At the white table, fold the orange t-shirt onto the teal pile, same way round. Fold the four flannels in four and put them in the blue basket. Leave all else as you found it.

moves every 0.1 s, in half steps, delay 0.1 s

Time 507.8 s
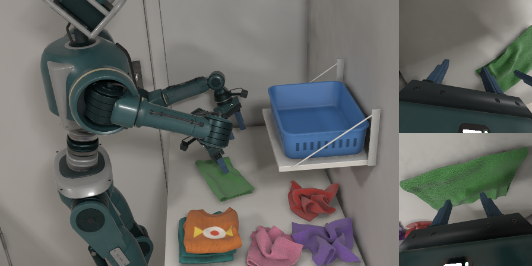C529 R500763660532594510470500595066e496685585 L518753702531593479445500417074e427718714

R506522501
R504524500
R506522499
R504518498
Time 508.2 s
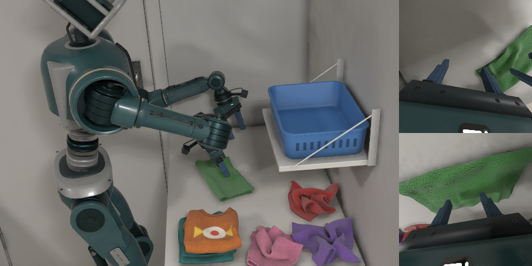C529 R501767660532594510470500595066e495687586 L518753702531593479445500417074e427718714

R504514500500502498500
hold
R500502500500500500500
hold
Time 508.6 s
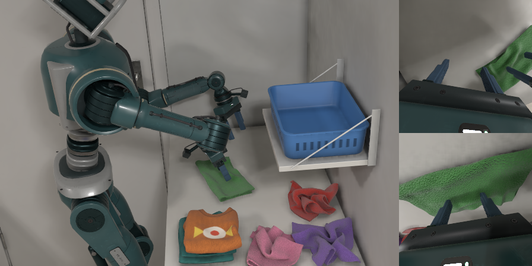C529 R502769660533594510471500596066e495688586 L518753702531593479445500417074e427718714

hold
hold
R500502500
R500506500
R500508500
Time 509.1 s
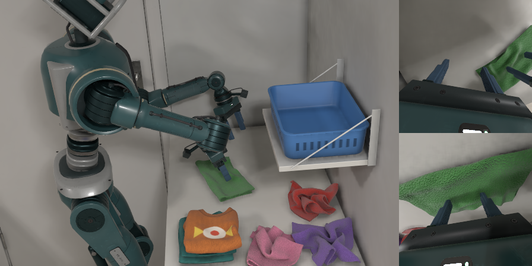C529 R502770660533594510470500595066e494688586 L518753702531593479445500417074e427718714

R500508500
R500508500
R500508500
R500508500
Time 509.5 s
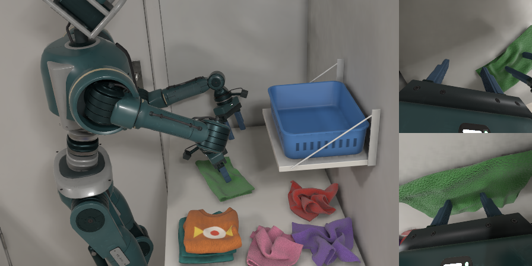C529 R502771660533594510470500595066e494689586 L518753702531593479445500417074e427718714

R500510500
R500510498
hold
hold
hold
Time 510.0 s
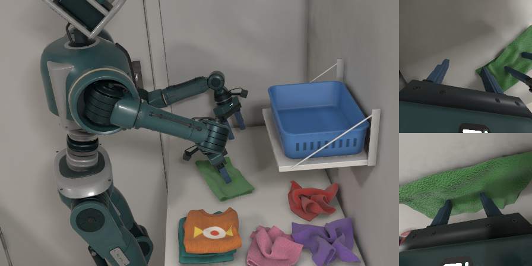C529 R502772660533594510470500595066e494689587 L517753702531593479445500417074e427718714

hold
hold
R500508498500500500497
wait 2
R500508498500500502497
hold
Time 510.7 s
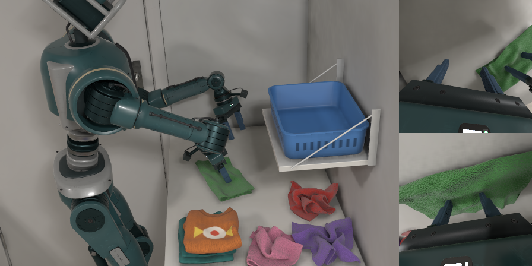C529 R502772660533594510470500595061e494689586 L517753702531593479445500417074e427718714

R500508500500500500497
hold
R498508498498500500497
hold
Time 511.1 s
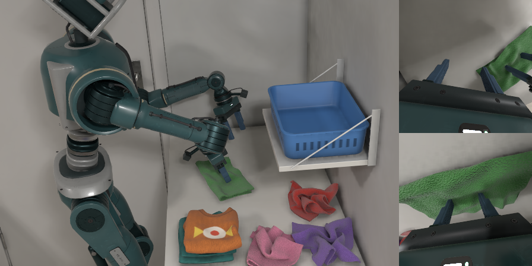C529 R502772660533594510470500595056e494689587 L517753702531593479445500417074e427718714

R498508498500500502497
hold
R500508498500500502497
hold
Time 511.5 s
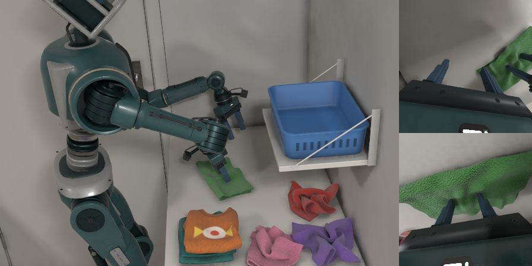C529 R502772660533594510470500595051e494689587 L518753702531593479445500417074e427718714

R500508498500500500497
hold
R498508498500500500497
hold
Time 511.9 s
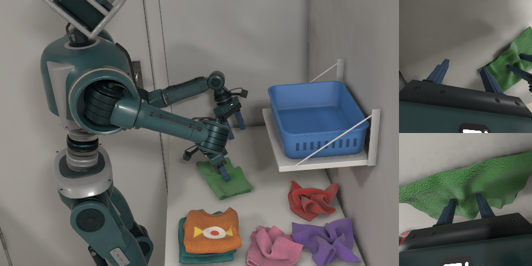C529 R502772660533594511470500595046e494689586 L517753702531593479445500417074e427718714

R498508498498500502497
hold
R500508498500500502497
hold
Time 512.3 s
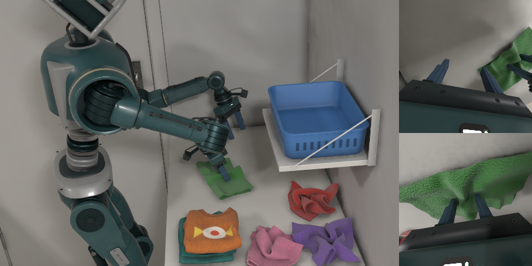C529 R502772660533594510470500595041e494689587 L518753702531593479445500417074e427718714

R498508498500502500497
hold
R498508498500500500497
hold
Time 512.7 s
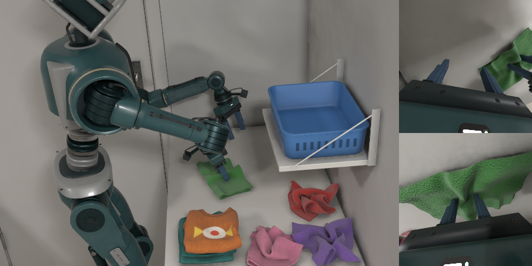C529 R502772660533594510471500596036e494689587 L518753702531593479445500417074e427718714

R500508498498500502497
hold
R500508498500500500497
R500508498500500500500
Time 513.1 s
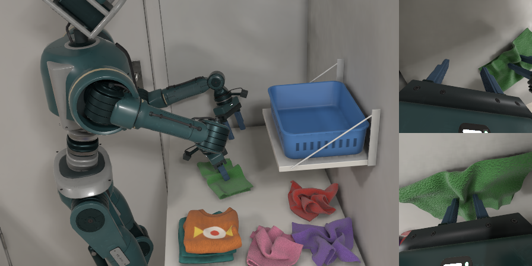C529 R502772660533594510470500596032e494689587 L517753702531593479445500417074e427718714

R498508498500500500497
hold
R500508498500500502497
hold
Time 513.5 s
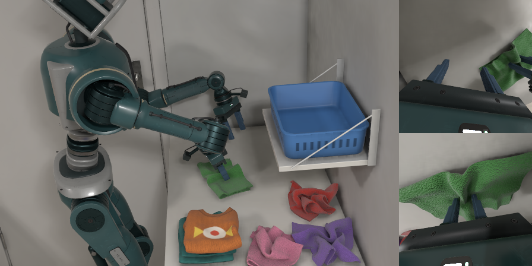C529 R502772660533594510470500595027e494689587 L518753702531593479445500417074e427718714

R500510498500500502497
hold
R498508498498500500497
hold
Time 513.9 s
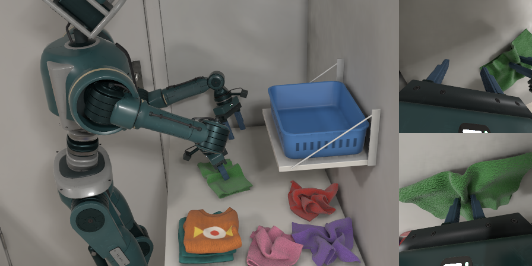C529 R502772660533594511470500595023e494689587 L517753702531593479445500417074e427718714

R500508498500500500497
hold
R500508498500500502497
hold
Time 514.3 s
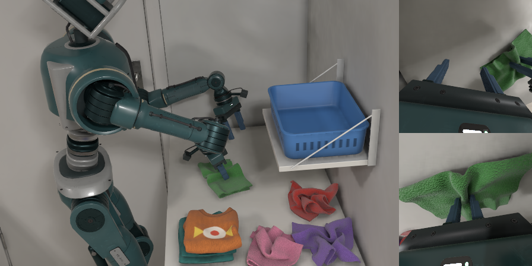C529 R502772660533594511470500595020e494689587 L517753702531593479445500417074e427718714

R498508498500500500497
hold
hold
hold
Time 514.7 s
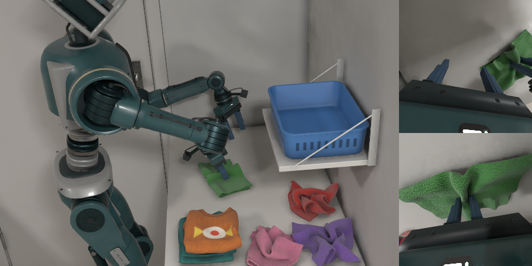C529 R502772660533594511470500595019e494689586 L518753702531593479445500417074e427718714

hold
R498508498498500504491
R498506498498500504491
R500506498498500502493
R500506498498500502493
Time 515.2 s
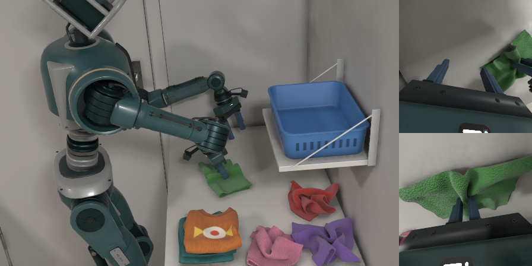C529 R502772660532594510470500595012e494689587 L518753702531593479445500417074e427718714

R500506498500500502494
R500506498500500500494
R500506500500500500495
hold
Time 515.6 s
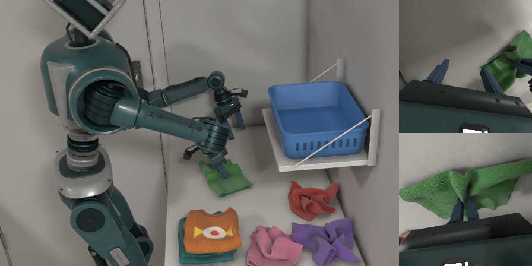C529 R502772660532594510470500595010e494689587 L518753702531593479445500417074e427718714

hold
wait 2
R500496500
R500482500
R500466500
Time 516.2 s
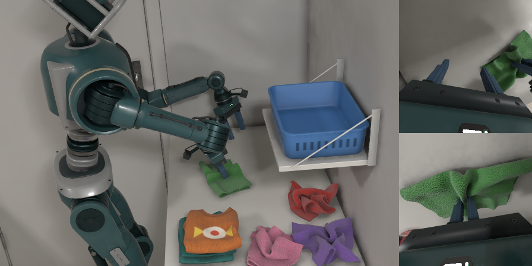C529 R502770660532594510470500595010e494688586 L518753702531593479445500417074e427718714

R500452500500500498500
R500446500
R502446498500502498500
R502446498
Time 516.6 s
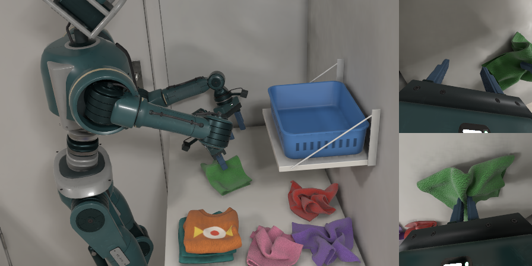C529 R502760660533594510470500595010e497683585 L518753702531593479445500417074e427718714

R502446498500502498500
R502446496500502498500
R505448494500504498500
R505448494500504498500
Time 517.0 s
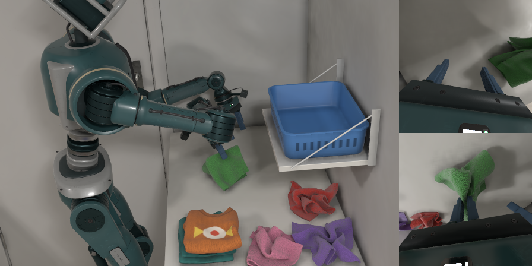C529 R502748659534593510472500596010e499678583 L518753702531593479445500417074e427718714

R505448494
R505456494500502498500
R504470496
R502484498
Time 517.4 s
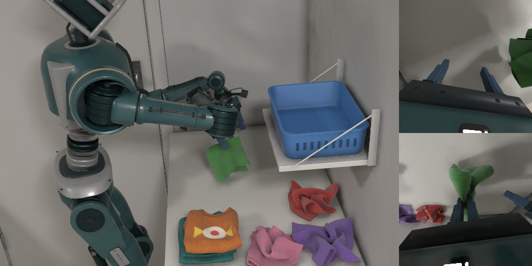C529 R503739658536593510473500596010e501674581 L518753702531593479445500417074e427718714

hold
hold
hold
hold
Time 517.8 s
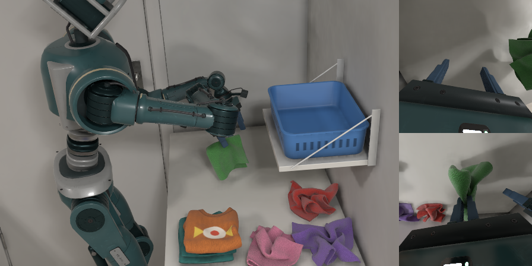C529 R503739658536593510473500596010e501673581 L518753702531593479445500417074e427718714

hold
hold
hold
hold
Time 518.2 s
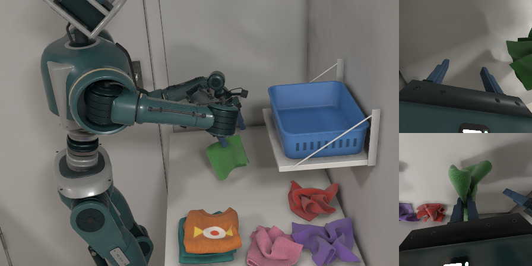C529 R503739658536593510473500596010e501673581 L518753702531593479445500417074e427718714

R497500512508500503500 L505494508
R494500526514500505500 L513488517
R493500536523500508500 L520480528
R492498541529500511500 L521478534
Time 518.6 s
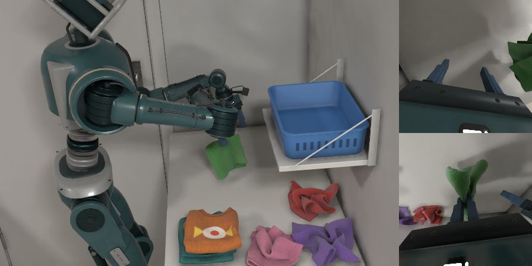C529 R502739662532593518473491596009e500675580 L520751706531593479445500417074e429717716

R493498538533500513500 L521478532
R493498530533500513500 L516482525
R496498520533500513500 L511490515500498500500
R497502512535500511500 L505494508
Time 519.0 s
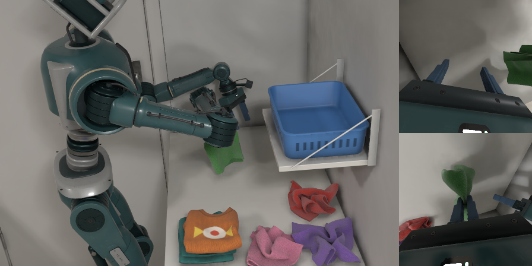C529 R501738669524589539475467591009e499680574 L523747711531593479445500417074e433713718

R500512500535498511500 L502498502
R503524488535498509500
R506530480535500509500
R506534474533500509500
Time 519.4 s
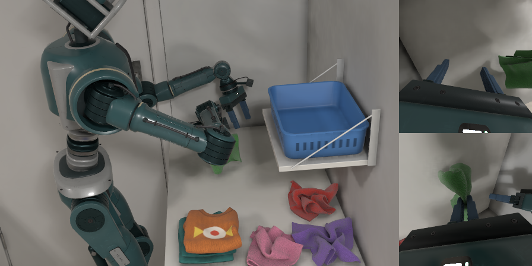C529 R501743667518578560478444580009e494686560 L524746711531593480445500416074e433713718

R509534467524500506500
R511534461514500503500
R512534457
R512534457504500502500
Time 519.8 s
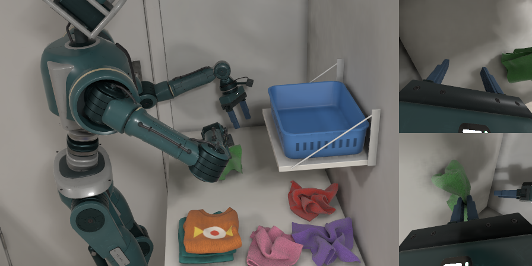C529 R504750659515571569480434573009e490689550 L524746711531593480445500416074e433713718

R512536457502500500500
R512538455498500500500
R512538455494500499500
R512538455494500499500
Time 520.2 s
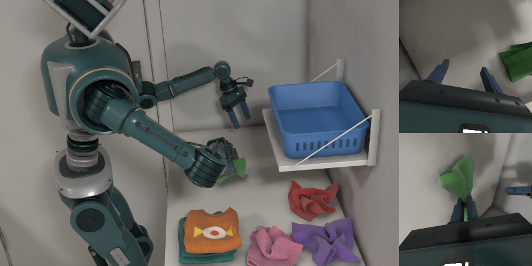C529 R506758649515572568480435573009e488688545 L524746711531593480445500416074e433713718

R514538455492500497500
R512538457490500497500
R509530467490500497500
R506524472492500497500
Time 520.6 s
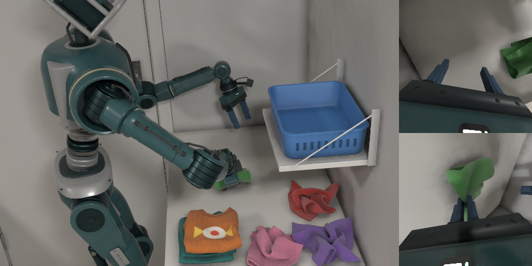C529 R508765642516575564479439577009e487687542 L524746711531593480445500416074e433713718

R503514486
hold
R500500500
hold
R500498502498500500500
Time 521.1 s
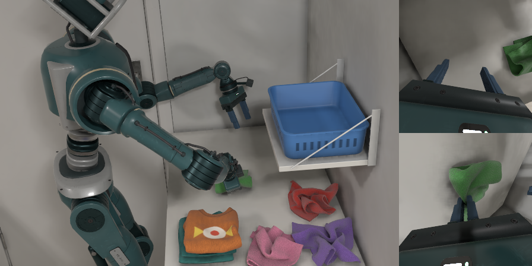C529 R509766640517576563478441578009e487687541 L524746711531593480445500416074e433713718

R497486510492500499500
R496466522486500497500
R494442528478500494500
R494422528471500491500
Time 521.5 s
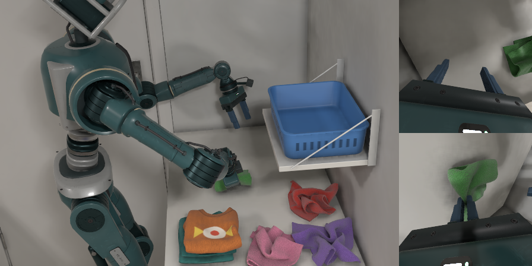C529 R508762643518580558478446581009e489686544 L524746711531593480445500416074e433713718

R494410522469500491500
R497406514471500491500
R497406506471500491500
R498404500473502492500
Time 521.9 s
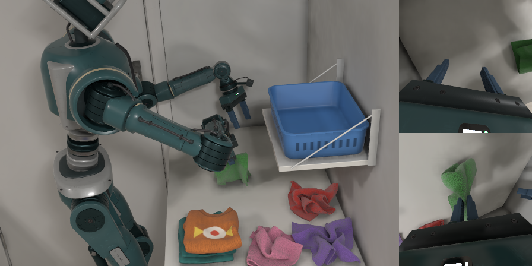C529 R507743647524589540475466591008e496676553 L524747711531593480445500416074e433713718

R495404494484504497500
R491404485496504502500
R488408473502506504500e501448470
R487410467503506506500e495446463
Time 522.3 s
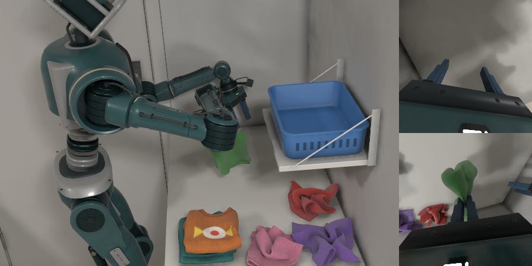C529 R506723644526591531477475594008e499665552 L524747711531593480445500416074e433713718

R485410463503506506500
R483410460504504504500
R485412461504506504500
R487410463504506504500
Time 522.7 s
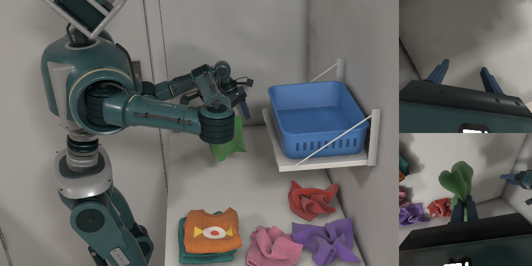C529 R503702636524591533482471594008e496655543 L524746711531593480445500416074e433713718

R490408471502506504500
R496406482500506500500
R504404496497508490500
R515404509492510477500
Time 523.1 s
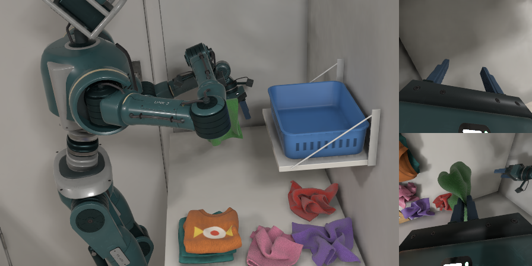C529 R502682631528590532486470594008e494646540 L524746711531593480445500416074e433713718

R522406520488510471500e513428553
R528406527486510471500
R531408531488510473500
R535410535488510473500
